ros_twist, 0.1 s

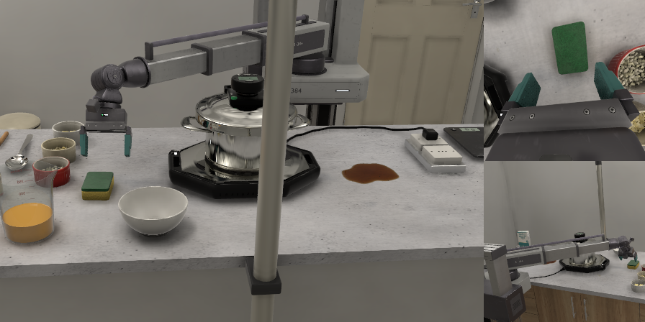R 621 -622 86, 53 -3 -85, -5 -100 0, 94. Base. Camera 1998 -475 703, -90 13 -42, 12 99 4

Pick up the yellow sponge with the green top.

twist: {linear: {x: 0.128, y: -0.048, z: 0.002}, angular: {x: 0.02, y: -0.02, z: -0.03}}
gripper: {position: 0.094}
cmd_vel: {linear: {x: 0.000, y: 0.000}, angular: {z: 0.00}}
